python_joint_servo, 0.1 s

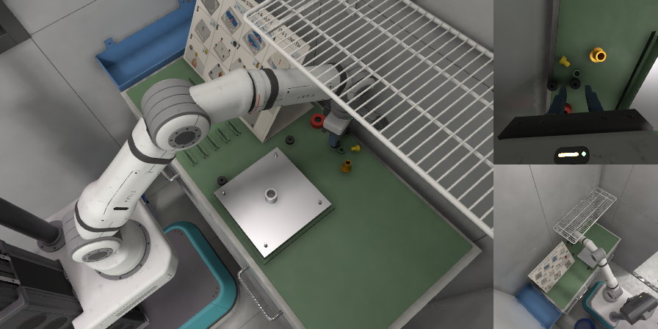R joints 14 40 72 1 68 -120, 685 -150 66, 0 1 -100, -96 -28 -1, 36. Torso joints 358. Base. Camera 262 -434 868, 21 41 -89, 80 -60 -9
arm.servo_j([0.238, 0.691, 1.261, 0.009, 1.186, -2.099])
arm.gripper.move(0.036)
torso.move(0.358)
base.move(0.000, 0.000, 0.000)

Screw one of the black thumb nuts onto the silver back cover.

arm.servo_j([0.239, 0.693, 1.267, 0.009, 1.178, -2.099])
